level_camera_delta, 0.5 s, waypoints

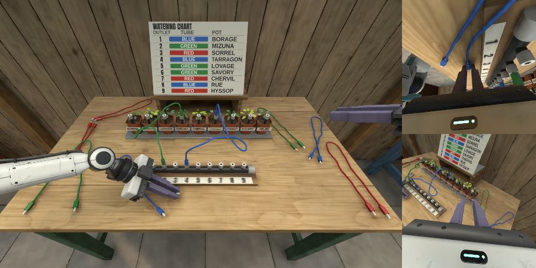R 380 288 363, -45 56 70, 84 0 54, 24. L -90 553 261, 70 71 -3, 3 1 100, 13. Base. Head 0 45. Camera 574, 0 71 70, 100 0 0

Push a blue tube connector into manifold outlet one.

R500500500 L500500500500500500513
